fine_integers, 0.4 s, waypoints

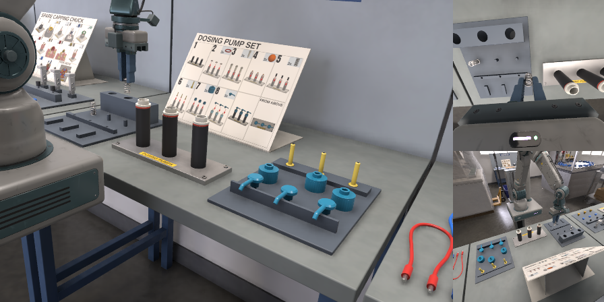R 464 151 151, 1 0 -100, -1 -100 0, 17. Base. Camera -199 -610 339, 78 51 -36, 57 -82 8
46436,15129,15086,-31369,112,-181,1701,0,0,0

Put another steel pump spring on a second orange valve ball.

43002,1042,18423,-31402,122,-137,1220,-2,-7,6
